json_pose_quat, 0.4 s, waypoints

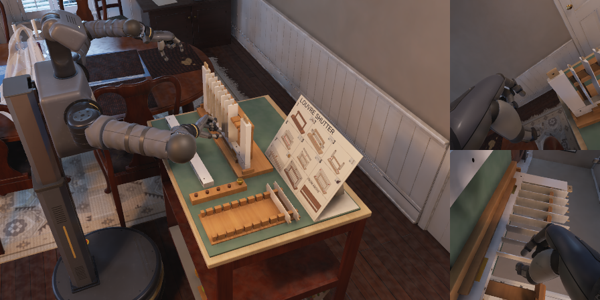R 566 -120 144, 86 -18 -47, 26 96 12, 5, tips 15 32 124, 16 62 125, 6 44 74, -10 40 66, -21 40 59. L 518 285 325, 35 2 -94, -94 -5 -35, 43, tips 15 -7 124, 15 -86 125, 6 -43 74, -10 -40 66, -22 -39 59. Base. Camera 47 -1435 1191, 30 72 -63, 92 -39 -1
{"right": {"position": [0.566, -0.120, 0.144], "rotation": [0.514, 0.142, 0.846, -0.018], "gripper": 0.005, "thumb": [0.015, 0.032, 0.124], "index": [0.016, 0.062, 0.125], "middle": [0.006, 0.044, 0.074], "ring": [-0.010, 0.040, 0.066], "little": [-0.021, 0.040, 0.059]}, "left": {"position": [0.518, 0.285, 0.325], "rotation": [0.127, -0.715, 0.676, -0.122], "gripper": 0.043, "thumb": [0.015, -0.007, 0.124], "index": [0.015, -0.086, 0.125], "middle": [0.006, -0.043, 0.074], "ring": [-0.010, -0.040, 0.066], "little": [-0.022, -0.039, 0.059]}, "base": [0.000, 0.000, 0.000]}

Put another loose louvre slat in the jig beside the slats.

{"right": {"position": [0.547, -0.170, 0.146], "rotation": [0.376, 0.329, 0.866, -0.027], "index": [0.015, 0.061, 0.125], "middle": [0.006, 0.043, 0.074], "ring": [-0.010, 0.040, 0.065]}, "left": {"position": [0.518, 0.284, 0.326], "rotation": [0.128, -0.715, 0.676, -0.122]}}
